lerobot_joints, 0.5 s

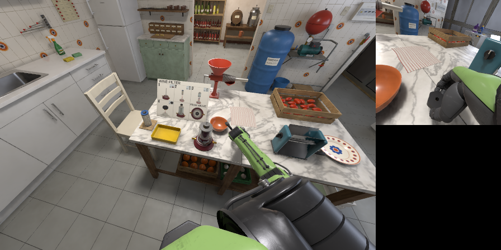R joints 5 39 73 -64 102, 463 -566 854, 33 -3 -94, -6 -100 1, 35, tips 15 22 124, 23 72 125, 7 72 125, -10 43 56. Torso joints 812. Base. Camera 121 -36 1566, 61 -30 -74, -44 -90 0
{"j1.pos": 4.6, "j2.pos": 39.4, "j3.pos": 73.4, "j4.pos": -63.6, "j5.pos": 101.6, "grip.pos": 36, "thumb_x.pos": 14.7, "thumb_y.pos": 22.2, "thumb_z.pos": 124.3, "index_x.pos": 23.4, "index_y.pos": 72.1, "index_z.pos": 125.2, "middle_x.pos": 6.6, "middle_y.pos": 71.5, "middle_z.pos": 125.1, "ring_x.pos": -10.4, "ring_y.pos": 43.1, "ring_z.pos": 55.6, "t1.pos": 811.8, "forward.pos": 0.0, "left.pos": 0.0, "turn_left.pos": 0.0}

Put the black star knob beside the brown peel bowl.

{"j1.pos": 4.6, "j2.pos": 37.9, "j3.pos": 66.6, "j4.pos": -52.9, "j5.pos": 96.4, "grip.pos": 21, "thumb_x.pos": 15.6, "thumb_y.pos": 38.2, "thumb_z.pos": 121.0, "index_x.pos": 22.5, "index_y.pos": 65.1, "index_z.pos": 124.2, "middle_x.pos": 6.5, "middle_y.pos": 64.2, "middle_z.pos": 123.0, "ring_x.pos": -10.4, "ring_y.pos": 42.9, "ring_z.pos": 55.7, "t1.pos": 811.9, "forward.pos": 0.0, "left.pos": 0.0, "turn_left.pos": 0.0}
